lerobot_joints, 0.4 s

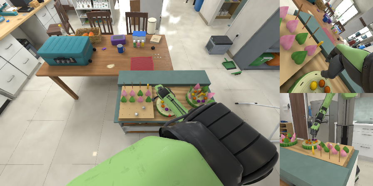R joints -7 27 90 -49 21, 442 -394 147, -2 -25 -97, 97 -24 4, 21, tips 15 21 124, 15 72 126, 6 43 74, -10 40 66. Torso joints 936. Base. Head -28 58. Camera 111 -33 896, 47 -25 -85, -47 -88 0
{"j1.pos": -7.1, "j2.pos": 26.8, "j3.pos": 90.4, "j4.pos": -49.2, "j5.pos": 21.0, "grip.pos": 22, "thumb_x.pos": 14.9, "thumb_y.pos": 21.4, "thumb_z.pos": 124.0, "index_x.pos": 15.2, "index_y.pos": 72.3, "index_z.pos": 125.7, "middle_x.pos": 6.3, "middle_y.pos": 43.4, "middle_z.pos": 73.6, "ring_x.pos": -10.2, "ring_y.pos": 40.1, "ring_z.pos": 65.8, "t1.pos": 935.6, "forward.pos": 0.0, "left.pos": 0.0, "turn_left.pos": 0.0, "pan.pos": -28.1, "tilt.pos": 57.9}

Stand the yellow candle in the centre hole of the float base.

{"j1.pos": 10.3, "j2.pos": 20.1, "j3.pos": 72.5, "j4.pos": -44.7, "j5.pos": -3.3, "grip.pos": 22, "thumb_x.pos": 14.2, "thumb_y.pos": 21.7, "thumb_z.pos": 124.0, "index_x.pos": 15.2, "index_y.pos": 71.7, "index_z.pos": 125.7, "middle_x.pos": 6.3, "middle_y.pos": 43.6, "middle_z.pos": 73.4, "ring_x.pos": -10.2, "ring_y.pos": 40.0, "ring_z.pos": 65.8, "t1.pos": 935.7, "forward.pos": 0.0, "left.pos": 0.0, "turn_left.pos": 0.0, "pan.pos": -28.1, "tilt.pos": 57.9}
